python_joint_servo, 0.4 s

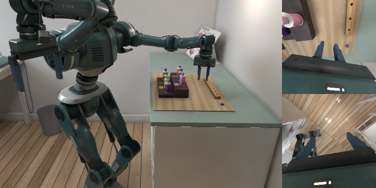R joints 122 -11 85 94 57 98 92, 340 -486 338, 0 0 -100, 0 -100 0, 110. L joints 67 55 -55 88 -103 105 -49, 497 360 130, 0 -1 -100, 97 25 -1, 32. Torso joints 375. Base. Camera 934 -822 568, -54 74 -40, 81 59 0
right.servo_j([2.128, -0.187, 1.476, 1.649, 1.004, 1.708, 1.613])
right.gripper.move(0.110)
left.servo_j([1.174, 0.968, -0.967, 1.532, -1.803, 1.828, -0.852])
left.gripper.move(0.032)
torso.move(0.375)
base.move(0.000, 0.000, 0.000)

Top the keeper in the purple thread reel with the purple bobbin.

left.servo_j([1.222, 0.720, -1.046, 1.096, -1.936, 1.695, -1.037])
